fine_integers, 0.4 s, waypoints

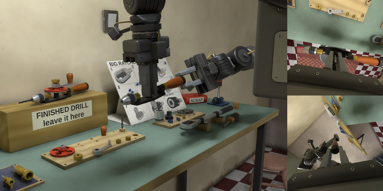R 421 -54 908, 0 100 -8, -45 -7 -89, 24. L 418 92 901, -1 -8 -100, -2 -100 8, 13. Camera -28 627 1033, 64 -74 -20, -76 -65 0
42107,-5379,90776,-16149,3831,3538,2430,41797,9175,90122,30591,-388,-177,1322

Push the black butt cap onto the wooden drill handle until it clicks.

42021,-4411,90776,-16296,3778,3568,1400,41766,9111,90156,30666,-387,-220,624
